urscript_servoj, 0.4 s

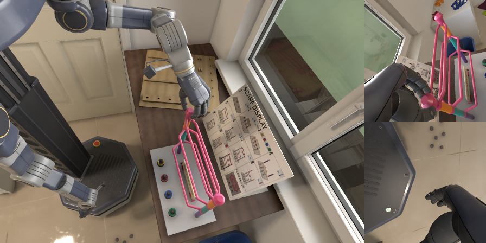R joints 68 1 -67 17 -13 -38 30, 66 -224 464, -81 12 -58, 50 -38 -78, 96, tips 15 -12 123, 21 106 124, 4 106 125, -13 107 122, -28 104 102. L joints 32 76 -66 103 59 -84 30, 502 55 1106, 3 1 -100, -85 53 -2, 23, tips 15 -27 124, 21 -65 125, 4 -65 126, -13 -58 122, -27 -60 110. Torso joints 636. Base. Camera 496 -329 1656, -1 53 -85, 97 22 12
servoj([1.1949, 0.0116, -1.1637, 0.3001, -0.2238, -0.6639, 0.5322]) # right
rq_move(0) # right
set_thumb([0.015, -0.012, 0.123]) # right
set_index([0.021, 0.106, 0.124]) # right
set_middle([0.004, 0.106, 0.125]) # right
set_ring([-0.013, 0.107, 0.122]) # right
set_little([-0.028, 0.104, 0.102]) # right
servoj([0.5604, 1.3287, -1.1492, 1.8059, 1.0375, -1.4671, 0.5200]) # left
rq_move(195) # left
set_thumb([0.015, -0.027, 0.124]) # left
set_index([0.021, -0.065, 0.125]) # left
set_middle([0.004, -0.065, 0.126]) # left
set_ring([-0.013, -0.058, 0.122]) # left
set_little([-0.027, -0.060, 0.110]) # left
set_torso([0.636])
set_base([0.000, 0.000, 0.0000])

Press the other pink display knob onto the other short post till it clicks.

servoj([1.1931, 0.0122, -1.1649, 0.2998, -0.2212, -0.6641, 0.5327]) # right
servoj([0.5652, 1.3072, -1.1659, 1.8091, 1.0170, -1.4530, 0.5176]) # left
rq_move(235) # left
set_thumb([0.015, -0.042, 0.120]) # left
set_index([0.020, -0.057, 0.123]) # left
set_middle([0.004, -0.056, 0.122]) # left
set_ring([-0.013, -0.058, 0.121]) # left
set_base([0.000, 0.000, -0.0001])
